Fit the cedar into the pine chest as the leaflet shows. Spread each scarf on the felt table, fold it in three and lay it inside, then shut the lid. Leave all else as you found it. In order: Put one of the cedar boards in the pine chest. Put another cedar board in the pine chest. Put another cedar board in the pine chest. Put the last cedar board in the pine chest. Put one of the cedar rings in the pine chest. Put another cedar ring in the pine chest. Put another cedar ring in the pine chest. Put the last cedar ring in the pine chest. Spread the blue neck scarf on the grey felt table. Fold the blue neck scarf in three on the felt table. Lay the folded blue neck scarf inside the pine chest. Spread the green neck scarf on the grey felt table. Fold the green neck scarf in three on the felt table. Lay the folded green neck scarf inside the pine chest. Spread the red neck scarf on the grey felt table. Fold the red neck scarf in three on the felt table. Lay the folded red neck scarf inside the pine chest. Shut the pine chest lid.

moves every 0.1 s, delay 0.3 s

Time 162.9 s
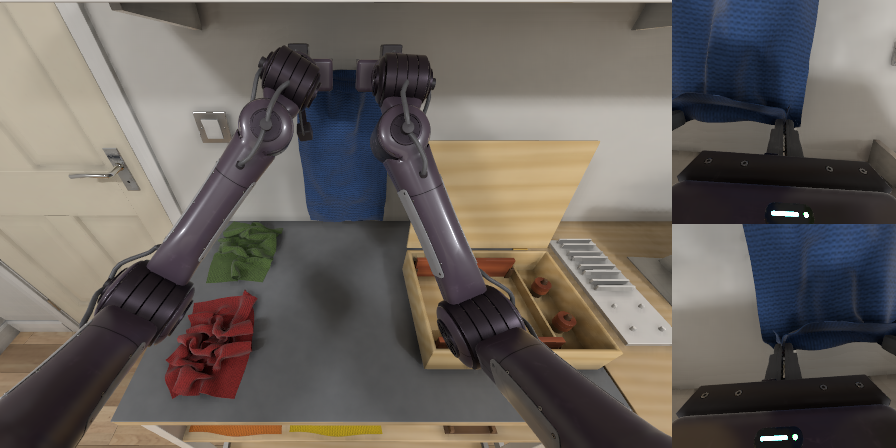C543 R523540408500517598400500500002e550593296 L485540408500518598400500500002e437585300 E500542

hold
hold
hold
hold
hold
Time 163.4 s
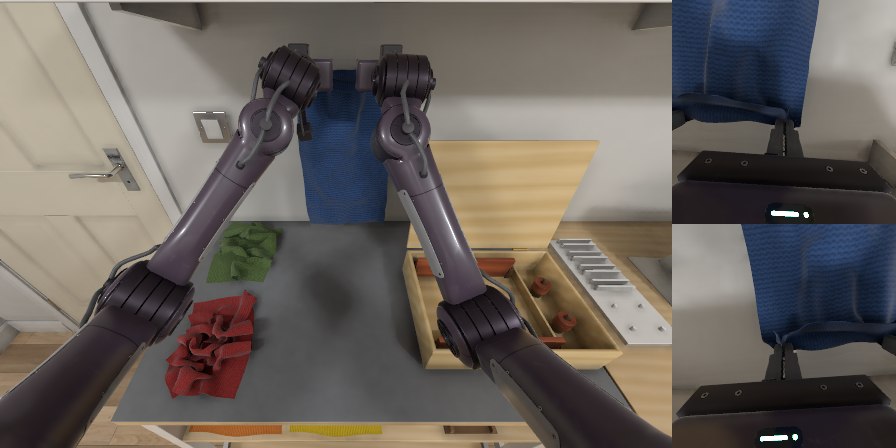C543 R523540408500518598400500500002e550593296 L485540408500518598400500500002e437585300 E500542

hold
hold
hold
hold
R500502500 L499502500
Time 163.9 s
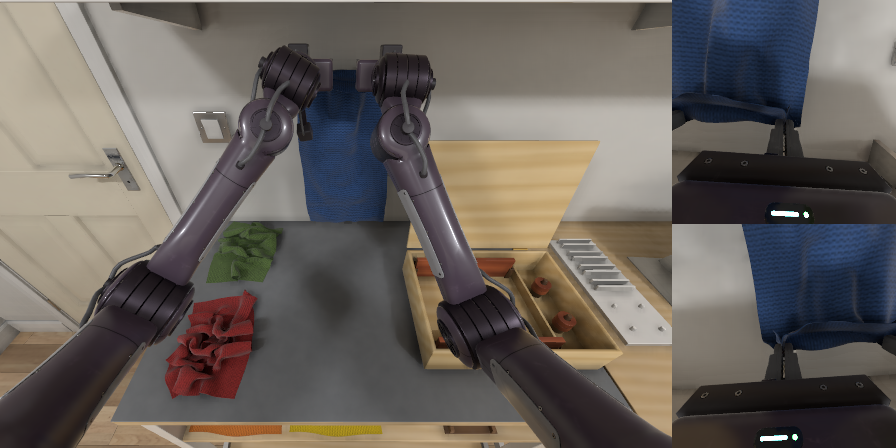C543 R523540408500518598400500500002e550593296 L485540408500518598400500500002e437585300 E500542

R500506502499500500500 L499506502
R499511504 L499510504499500500500
R498513505499500500500 L498513505
R498515505499500500500 L498515505498500500500
R499515504498500500500 L498515505
R499516502 L499516503498500500500
